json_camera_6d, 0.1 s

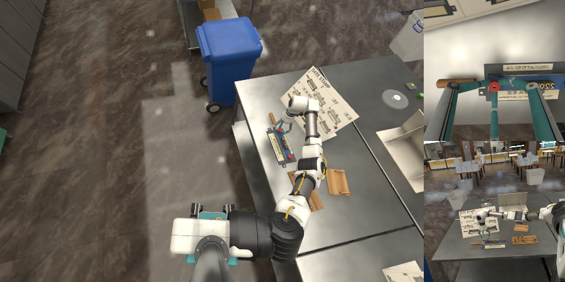R 450 -74 1241, 1 42 91, -34 86 -39, 21, tips 0 -17 199, 15 8 199, -15 9 199. Base. Camera 1997, -1 -42 -91
{"arm": {"position": [0.450, -0.074, 1.241], "rotation": [0.942, 0.302, -0.146, -0.335, 0.856, -0.394], "gripper": 0.021, "thumb": [0.000, -0.017, 0.199], "index": [0.015, 0.008, 0.199], "middle": [-0.015, 0.009, 0.199]}, "base": [0.000, 0.000, 0.000]}

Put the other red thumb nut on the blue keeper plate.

{"arm": {"position": [0.450, -0.076, 1.241], "rotation": [0.506, 0.781, -0.366, -0.862, 0.461, -0.209], "gripper": 0.006, "thumb": [0.000, -0.006, 0.196], "index": [-0.004, -0.002, 0.192], "middle": [0.003, -0.002, 0.192]}, "base": [0.000, 0.000, 0.000]}
